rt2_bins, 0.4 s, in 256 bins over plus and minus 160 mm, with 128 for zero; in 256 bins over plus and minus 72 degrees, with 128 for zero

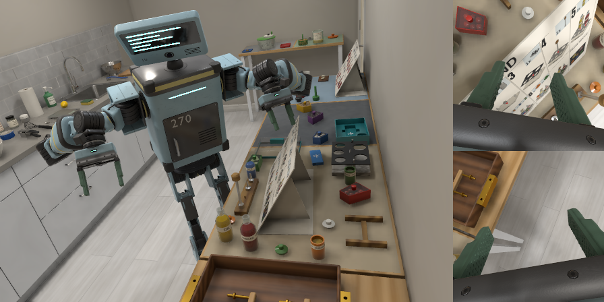R 518 -438 1199, 63 -13 -77, -19 -98 1, 90. L 510 208 1172, 52 -5 -85, -11 -99 -1, 56. Base. Camera 1475 -412 1682, -83 33 -45, 44 88 -17

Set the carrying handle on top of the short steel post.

0 128 128 128 128 128 128 47 116 63 99 130 151 129 126 128 128 128
